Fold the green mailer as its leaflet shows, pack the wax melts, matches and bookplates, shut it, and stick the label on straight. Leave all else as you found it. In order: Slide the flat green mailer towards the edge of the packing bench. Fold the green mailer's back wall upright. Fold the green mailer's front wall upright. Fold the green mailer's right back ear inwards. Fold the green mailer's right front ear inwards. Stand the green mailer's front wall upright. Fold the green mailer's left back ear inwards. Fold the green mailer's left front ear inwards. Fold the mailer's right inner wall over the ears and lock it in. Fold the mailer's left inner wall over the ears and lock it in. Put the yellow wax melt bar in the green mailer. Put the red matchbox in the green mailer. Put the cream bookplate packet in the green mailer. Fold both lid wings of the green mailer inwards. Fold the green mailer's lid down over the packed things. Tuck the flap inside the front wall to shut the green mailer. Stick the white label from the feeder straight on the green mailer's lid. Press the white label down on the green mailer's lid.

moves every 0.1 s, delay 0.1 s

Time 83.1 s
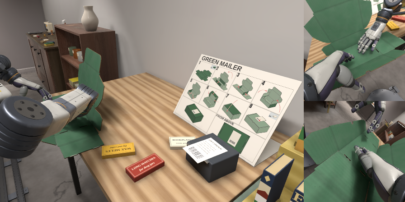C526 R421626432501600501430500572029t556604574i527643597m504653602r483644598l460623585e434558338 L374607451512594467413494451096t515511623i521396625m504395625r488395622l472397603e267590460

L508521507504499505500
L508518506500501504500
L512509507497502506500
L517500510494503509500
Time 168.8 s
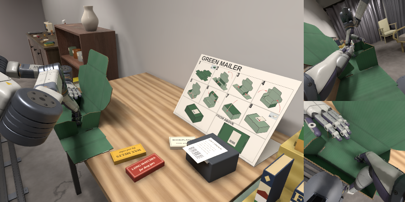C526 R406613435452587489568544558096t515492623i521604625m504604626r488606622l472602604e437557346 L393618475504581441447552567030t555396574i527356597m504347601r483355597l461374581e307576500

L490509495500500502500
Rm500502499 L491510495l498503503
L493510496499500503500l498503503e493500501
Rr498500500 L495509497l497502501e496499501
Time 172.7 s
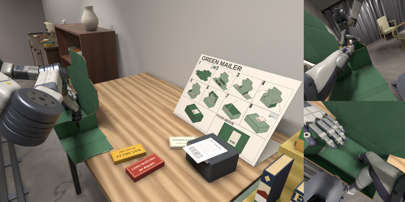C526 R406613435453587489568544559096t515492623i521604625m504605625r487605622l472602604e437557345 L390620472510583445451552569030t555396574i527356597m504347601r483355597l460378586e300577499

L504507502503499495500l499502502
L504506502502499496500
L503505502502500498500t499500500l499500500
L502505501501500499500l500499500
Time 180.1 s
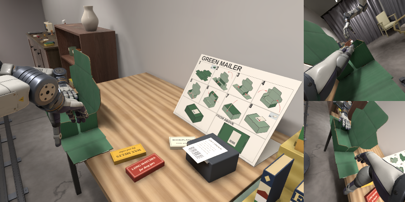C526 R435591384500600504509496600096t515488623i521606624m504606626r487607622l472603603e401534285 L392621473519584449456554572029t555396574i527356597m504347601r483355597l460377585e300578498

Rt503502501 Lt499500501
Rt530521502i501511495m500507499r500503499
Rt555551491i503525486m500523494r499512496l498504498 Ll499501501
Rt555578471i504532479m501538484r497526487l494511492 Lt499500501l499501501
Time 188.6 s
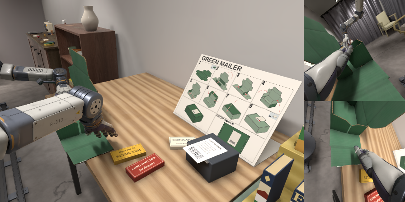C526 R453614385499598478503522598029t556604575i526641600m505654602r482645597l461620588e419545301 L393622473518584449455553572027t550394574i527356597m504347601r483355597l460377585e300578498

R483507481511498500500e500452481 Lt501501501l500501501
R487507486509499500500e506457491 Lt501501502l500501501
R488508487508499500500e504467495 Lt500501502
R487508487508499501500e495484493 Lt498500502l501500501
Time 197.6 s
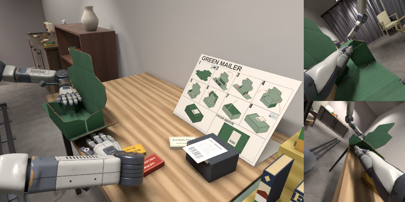C526 R457625383474588539450453573028t556604575i526641600m504653602r482645597l461621588e417567319 L399622467519584449455554571028t548395576i527356597m504347601r483355597l460376584e305579495

L499507500l500502502
Rm500502498 L500508501
R499496504500499500500 Lt503501501l499502502
R497492508500497500500 L500509501l499501501
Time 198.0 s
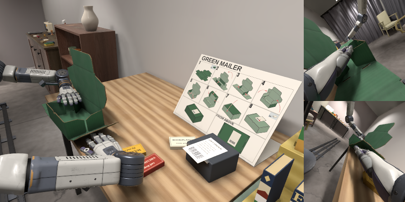C526 R457625383474588539450453573029t556604575i526641600m504654602r482645597l461621588e417567319 L399622467519584449455554571028t550395574i527356597m504347601r483355597l461377586e305579495

R496489511500496501500 L499509501
R495489512500497501500 Lt500501502
R494490511500498500500e502497496
R494491510
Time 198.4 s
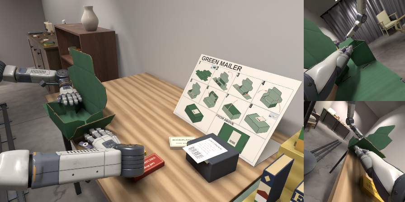C526 R456621386472588538447453571029t556604575i526641600m504654601r482645597l461621588e417567319 L399622467519584449456554572028t550394574i527356597m504347601r483355597l460377585e305579495

R496493507500499500500 Lt501502502
R498495505 Ll499501501
R499498503m501501498
R500499502 Lt502502503
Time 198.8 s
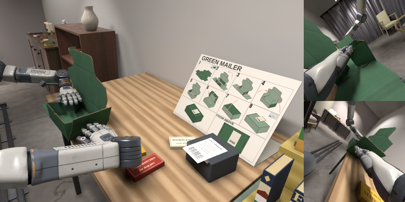C526 R454618389472588537446453570029t556604575i526641600m504654601r482645597l461621588e417566318 L399622467519584450456553572028t549394574i527356597m504347601r483355597l460377585e305580495

Rm501501498
Rm501501499
hold
R499498503499499500500
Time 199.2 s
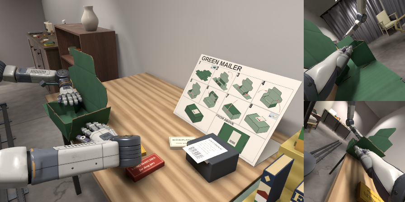C526 R453618389472588538446453570028t556604575i526641600m504653602r482645597l460621588e417566318 L399622467519584449456553572028t549394575i527356597m504347601r483355597l460377585e305580495

R496493507497499498500
R493488511496499497500
R492486513495499496500m500502498 Ll500500501
R491487514495498496500 Lt502501501
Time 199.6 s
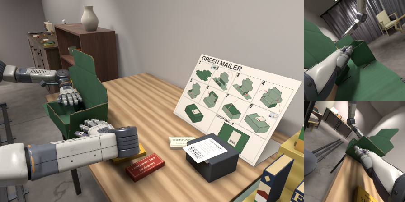C526 R452615392474590534444457571028t556604575i526641600m505653602r482645597l460621588e417564316 L399622467519584450456553572028t549394575i527356597m504347601r483355597l460377585e305580495

R492489513495498496500
R493491512496499497500 Ll499500500
R494493510496499497500 Ll499501501
R496495507
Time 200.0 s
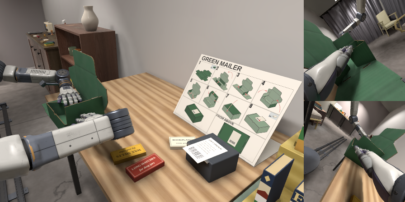C526 R448610396478594527440465572029t556604575i526641600m505654602r482645597l460621588e418562315 L399622467520584450456553572028t549394574i527356597m504347601r483355597l460375583e305580495

hold
R500500502500500500500 Ll499501501
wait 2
Rm500500499 Lt502502502l500502502
hold
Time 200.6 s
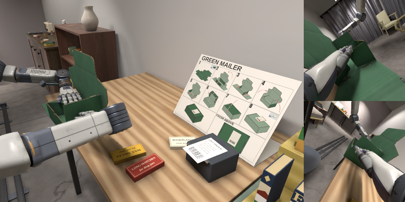C526 R448609397479594526440467573029t556604575i526641600m505654601r482645597l460621588e418562314 L399622467519584450456553572028t549394574i527356597m504347601r483355597l460376584e305580495

Rm499500500 Ll500503502
R501501501m499499501 Ll500503502
Rm499500500 Ll500503502
Rm500500501
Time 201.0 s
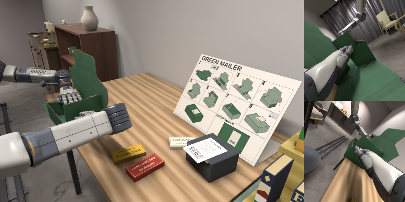C526 R448610397479594526440467573029t556604575i526641600m504653601r482645597l460621588e418562315 L399622467519584449456553572028t549394574i527356597m504347601r483355597l460379586e305580495

Rm500499501
Rm500500501 Lt502502502
Rl499503497 Ll500500501
Rt507496502i500500501m500499500
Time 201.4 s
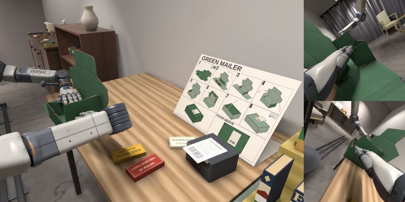C526 R448610398479594526440467573028t556604575i526641600m504653603r482645597l460621587e418562315 L399622467519584449456553572028t548394574i527356597m504347601r483355597l460380586e305580495

Rt521473516i498489510m500492507r501496504l500501499
Rt518443535i496475519m500475517r502487512l503496505 Lt502501502l500501502
Rt489418545i495472519m500464519r504472520l506492509
Rt443408534i497481512m500470513l510485514 Ll500502503
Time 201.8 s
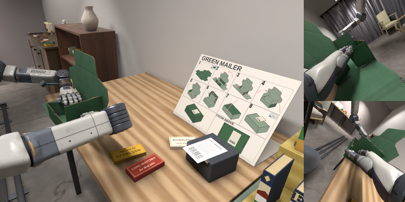C526 R448610398479594526440467573047t577569598i524625614m504637616r484637605l462621588e418562315 L399622467519584449456553572028t549394574i527356597m504347601r483355597l461378586e305580495

Ri499489506m500481506r503477512l508488510 Lt502502501l499501501
Ri499492504m500488503r502485506 Ll499500500
Rt487487497m500490502r501491503l503494504 Lt501501501
Rt495495498m500492500
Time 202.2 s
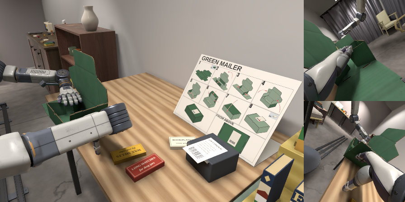C526 R448610398479594526440467573096t519491624i521608623m504608626r487608621l470605601e418562315 L399622467519584450456553572028t548394574i527356597m504347601r483355597l460378586e305580495

Rt497498499l501500500 Lt501501502l499500500
R502499500502500502500t498502500i500498501m499495499r500498500l500501500 Lt500501502
R504496498507500506500t499502501m499497500
R505494496512500510500t500504501i500496501m500498500r500495500l500499501
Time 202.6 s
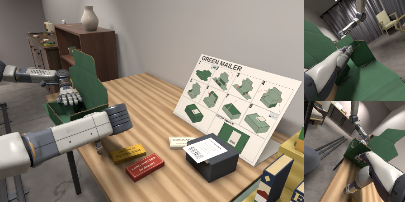C526 R448609397478594527440465572096t515489623i521605625m504600625r488606621l472603603e418562315 L399622467519584450456553572027t548394574i527356597m504347601r483355597l460377585e305580495

R505493495514500512500t500503501
R504493495514500512500t500505501i500497500m500499500r500495500l500498501 Lt501501501l500501502
R504492497513500511500m500499500l500498501 Lt502501501
R501492501511500510500t500505500m500497500r500495500l500497502
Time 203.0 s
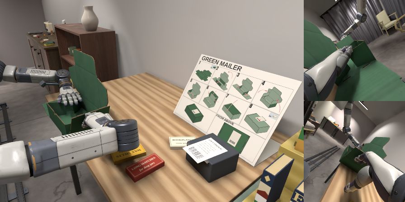C526 R449606396464582544448443563089t515493624i520596627m504599625r488600621l473600605e417565317 L399622467520584450456553572028t548394574i527356597m504347601r483355597l460376584e305580495

R496491507508500507500 Ll499501502
R490490513505500504500t500504500i501498498m500496500r500495500l500497502
R487490517503500502500i501504499m500499500r500497500l500498501e496502498 Lt502501501l499502502
R485490520502500502500t500511501i500502500m500497500l500498501
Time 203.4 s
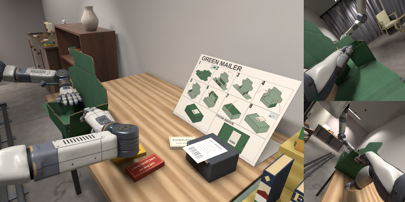C526 R446601399457573553453432556081t515498624i521594627m504594625r488595621l472596607e416568320 L399622467520584450456553572028t549394574i527356597m504347601r483355597l460377585e305580495

R485492520t501522500i500495501m500494500r500497500l500498501 Lt502502501
R484495522t501521500r500498500 Lt503502501
R484497522501500501500t501526497i500487500m500491499r500497500l500498501 L499509502
R482499523t501517497i500491498m500490499r500494500l500495502 Lt502501502
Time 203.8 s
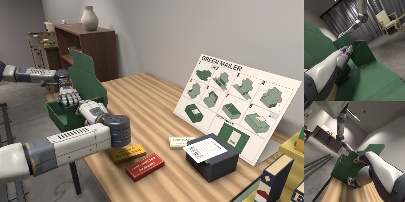C526 R439598407456572554454431555054t516519625i521587629m504589625r488592621l472593608e414570320 L399622467520584450456553572028t550394574i527356597m504347601r483355597l460378587e305580495

R482500523t499486500i500503497m500499500 Ll499499499
R483501523i500504497m500502501r500495500l500498501 Lt500501502l499499498
R484503522499500499500i500506498 Lt502502501
R485505521497500497500r500499500 Ll499500498
